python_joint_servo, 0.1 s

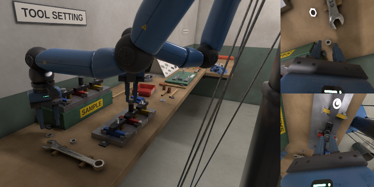R joints -43 8 101 0 -109 -74, 371 55 119, 0 0 -100, -89 -46 0, 18. L joints 6 25 65 0 -90 -36, 583 265 56, 0 0 -100, 51 86 0, 38. Torso joints 826. Base. Camera 50 645 375, 41 -85 -33, -90 -44 3
right.servo_j([-0.747, 0.132, 1.766, 0.004, -1.896, -1.297])
right.gripper.move(0.018)
left.servo_j([0.101, 0.438, 1.130, 0.005, -1.564, -0.632])
left.gripper.move(0.038)
torso.move(0.826)
base.move(0.000, 0.000, 0.000)

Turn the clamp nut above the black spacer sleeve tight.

right.servo_j([-0.747, 0.132, 1.765, 0.002, -1.894, -0.800])
right.gripper.move(0.010)
